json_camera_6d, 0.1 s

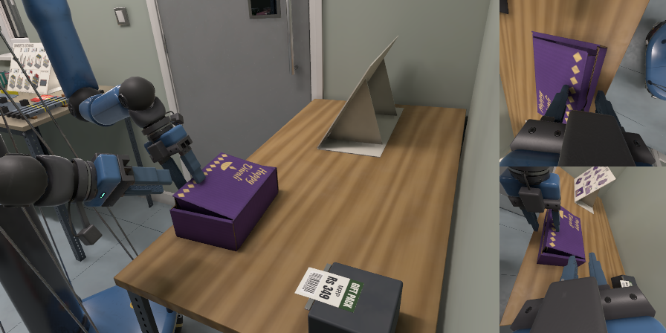R -165 28 668, 74 4 68, 60 -50 -62, 24. L -139 31 850, 48 85 24, -77 26 58, 52. Base. Camera 513, -10 -88 -47
{"right": {"position": [-0.165, 0.028, 0.668], "rotation": [-0.316, -0.865, 0.391, 0.600, -0.501, -0.624], "gripper": 0.024}, "left": {"position": [-0.139, 0.031, 0.850], "rotation": [-0.428, 0.464, -0.776, -0.769, 0.264, 0.582], "gripper": 0.052}, "base": [0.000, 0.000, 0.000]}

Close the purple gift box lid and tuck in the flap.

{"right": {"position": [-0.164, 0.028, 0.668], "rotation": [-0.315, -0.865, 0.391, 0.600, -0.501, -0.624], "gripper": 0.024}, "left": {"position": [-0.137, 0.048, 0.859], "rotation": [-0.426, 0.464, -0.777, -0.772, 0.261, 0.579], "gripper": 0.052}, "base": [0.000, 0.000, 0.000]}
